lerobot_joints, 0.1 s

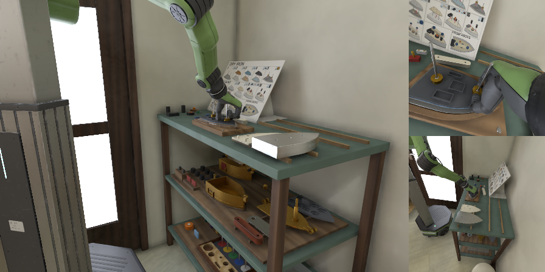R joints -40 61 96 -32 111, 326 -517 836, 26 14 -96, 57 -82 4, 11, tips 17 27 107, 18 64 108, 7 44 74, -10 40 66. Torso joints 800. Base. Camera -694 -645 1050, 94 20 -26, 21 -98 -1
{"j1.pos": -40.0, "j2.pos": 60.7, "j3.pos": 96.0, "j4.pos": -32.1, "j5.pos": 111.3, "grip.pos": 12, "thumb_x.pos": 17.0, "thumb_y.pos": 27.4, "thumb_z.pos": 106.8, "index_x.pos": 17.6, "index_y.pos": 63.8, "index_z.pos": 107.8, "middle_x.pos": 6.5, "middle_y.pos": 43.5, "middle_z.pos": 73.6, "ring_x.pos": -10.3, "ring_y.pos": 40.4, "ring_z.pos": 65.6, "t1.pos": 800.3, "forward.pos": 0.0, "left.pos": 0.0, "turn_left.pos": 0.0}

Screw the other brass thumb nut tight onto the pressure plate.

{"j1.pos": -30.6, "j2.pos": 51.6, "j3.pos": 100.3, "j4.pos": -59.2, "j5.pos": 118.3, "grip.pos": 0, "thumb_x.pos": 18.0, "thumb_y.pos": 32.4, "thumb_z.pos": 104.1, "index_x.pos": 18.6, "index_y.pos": 58.9, "index_z.pos": 105.2, "middle_x.pos": 6.5, "middle_y.pos": 43.5, "middle_z.pos": 71.2, "ring_x.pos": -10.3, "ring_y.pos": 40.3, "ring_z.pos": 63.1, "t1.pos": 800.2, "forward.pos": 0.1, "left.pos": 0.0, "turn_left.pos": 0.0}
